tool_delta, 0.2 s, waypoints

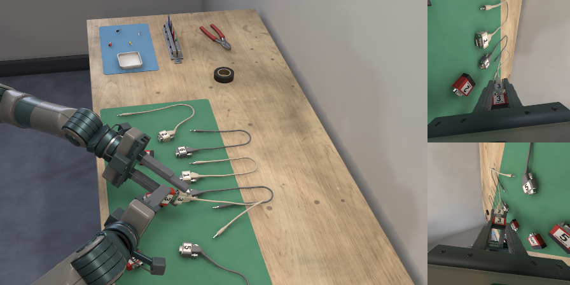R -84 821 752, 30 35 89, -46 87 -19, 39. L -45 847 793, 84 35 -41, 46 -87 20, 30. Camera 908, 3 66 75, 100 -4 0

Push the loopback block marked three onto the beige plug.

R503501501500501501490 L490500491500498500470
